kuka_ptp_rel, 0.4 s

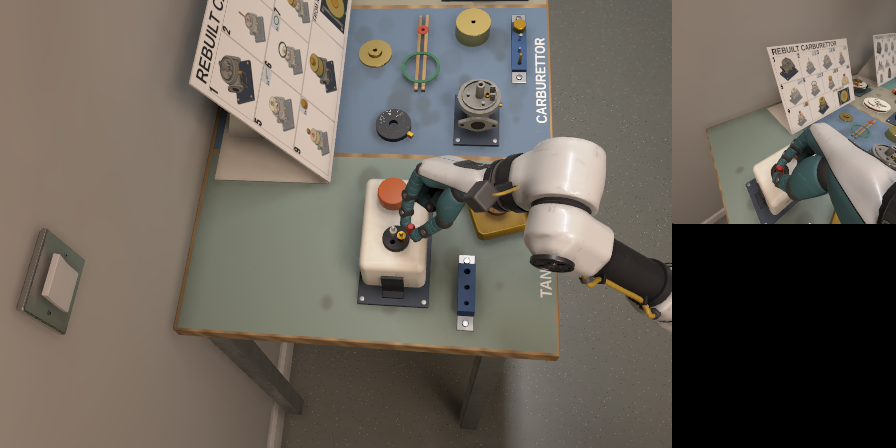R joints 48 43 94 36 -85 58, 619 -468 1011, 41 40 -82, 70 -72 0, 0, tips 15 36 125, 16 58 125, 7 45 63, -10 43 56, -22 42 51. Torso joints 242. Base. Camera 546 -106 1815, 19 -39 -90, -97 -21 -12

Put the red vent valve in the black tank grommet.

PTP_REL {A1 5.02, A2 -1.67, A3 -12.17, A4 6.95, A5 4.35, A6 -15.62}
GRIP(0.0)
